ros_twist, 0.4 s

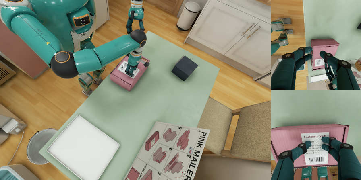R 501 -35 89, 1 -2 -100, 0 -100 2, 26, tips 0 -21 144, 12 23 146, -12 23 146. L 393 141 165, 20 -27 -94, 98 0 21, 20, tips 0 19 145, 12 -18 147, -12 -18 147. Base. Camera 684 -423 717, -15 41 -90, 84 53 10

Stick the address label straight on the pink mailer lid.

right_twist: {linear: {x: -0.010, y: 0.000, z: 0.042}, angular: {x: 0.00, y: 0.00, z: 0.00}}
right_gripper: {position: 0.031}
right_thumb: {thumb_x: 0.000, thumb_y: 0.000, thumb_z: 0.000}
right_index: {index_x: 0.000, index_y: 0.000, index_z: 0.000}
right_middle: {middle_x: 0.000, middle_y: 0.000, middle_z: 0.000}
left_twist: {linear: {x: 0.000, y: 0.000, z: 0.000}, angular: {x: 0.00, y: 0.00, z: 0.00}}
left_gripper: {position: 0.020}
left_thumb: {thumb_x: 0.000, thumb_y: 0.000, thumb_z: 0.000}
left_index: {index_x: 0.000, index_y: 0.000, index_z: 0.000}
left_middle: {middle_x: 0.000, middle_y: 0.000, middle_z: 0.000}
cmd_vel: {linear: {x: 0.000, y: 0.000}, angular: {z: 0.000}}
